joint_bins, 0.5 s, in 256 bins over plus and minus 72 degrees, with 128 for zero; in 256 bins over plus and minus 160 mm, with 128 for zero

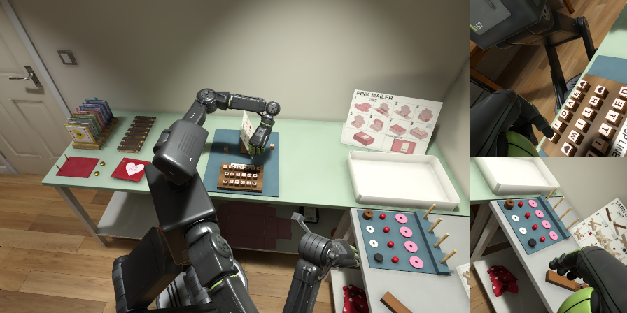R joints 33 84 8 125 87 -97 34, 360 -375 291, 0 0 -100, 100 0 0, 96, tips 15 -12 123, 21 106 124, 4 106 125, -13 107 122, -28 104 102. L joints 105 45 -106 83 136 -101 -111, 422 236 169, -1 1 -100, 86 52 0, 15, tips 15 -26 124, 15 -68 125, 6 -44 74, -10 -41 65, -22 -39 59. Torso joints 345. Base. Camera -21 -593 1107, 26 64 -72, 92 -40 -2

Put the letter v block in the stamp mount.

128 128 128 128 128 128 128 255 128 128 128 128 128 128 128 128 128 128 128 128 128 128 128 127 124 129 120 126 123 120 37 128 128 128 128 128 128 128 128 128 128 128 128 128 128 128 128 128 128 128
